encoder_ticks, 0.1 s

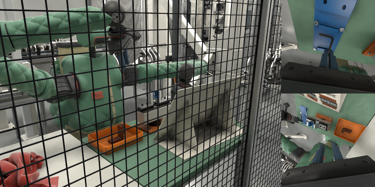R joints 130 50 -94 118 -38 85 42, 518 -114 1161, -19 34 -92, 45 -80 -39, 26. L joints 93 72 -82 139 116 -103 -110, 440 304 875, -32 0 -95, 0 -100 0, 4. Torso joints 450. Camera 1281 -689 1310, -73 63 -28, 66 75 -2
3529,2620,977,3393,1619,3019,2530,26,3105,2867,1114,3625,3365,875,800,4,450

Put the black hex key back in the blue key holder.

3529,2620,977,3393,1619,3019,2530,26,3101,2868,1113,3627,3358,879,799,0,450
